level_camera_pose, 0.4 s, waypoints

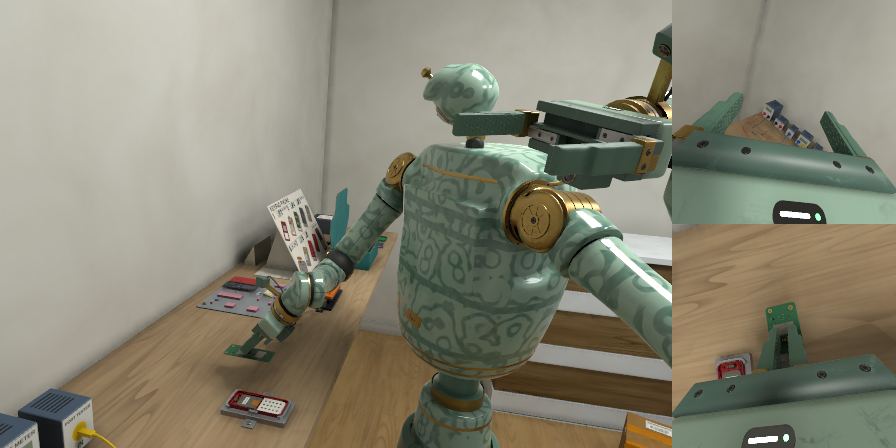R -167 535 940, -63 77 15, 23 0 97, 12. L 144 14 380, -94 7 -34, -34 -16 93, 110. Base. Camera 608, 2 24 97, 100 -6 0
R458634485437577515523500597012 L536503345406507466466484593110 B500500500

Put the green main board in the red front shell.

R466634461438577514523501597009
